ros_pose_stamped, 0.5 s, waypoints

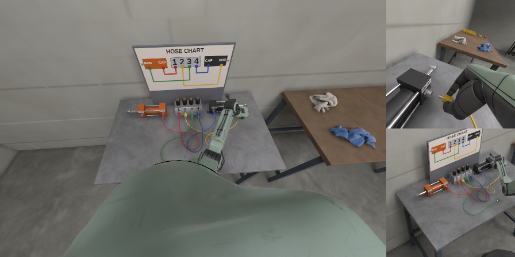R 558 -546 64, 35 -9 -93, -27 -96 0, 6, tips 20 38 148, 22 71 150, 8 54 76, -14 52 67. Base. Head -20 57. Camera 96 -25 831, 50 -19 -84, -35 -94 0
pose: {position: {x: 0.5581, y: -0.5457, z: 0.0640}, orientation: {x: 0.974, y: -0.133, z: 0.181, w: 0.022}}
gripper: {position: 0.0056}
thumb: {thumb_x: 0.0197, thumb_y: 0.0380, thumb_z: 0.1480}
index: {index_x: 0.0216, index_y: 0.0713, index_z: 0.1501}
middle: {middle_x: 0.0081, middle_y: 0.0540, middle_z: 0.0760}
ring: {ring_x: -0.0137, ring_y: 0.0519, ring_z: 0.0674}
base: {forward: 0.0000, left: 0.0000, turn_left: 0.000}
head: {pan: -0.354, tilt: 1.002}

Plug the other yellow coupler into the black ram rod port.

pose: {position: {x: 0.5666, y: -0.5482, z: 0.0569}, orientation: {x: 0.974, y: -0.133, z: 0.183, w: 0.026}}
gripper: {position: 0.0000}
thumb: {thumb_x: 0.0217, thumb_y: 0.0554, thumb_z: 0.1425}
index: {index_x: 0.0243, index_y: 0.0539, index_z: 0.1431}
middle: {middle_x: 0.0081, middle_y: 0.0532, middle_z: 0.0765}
ring: {ring_x: -0.0135, ring_y: 0.0512, ring_z: 0.0676}
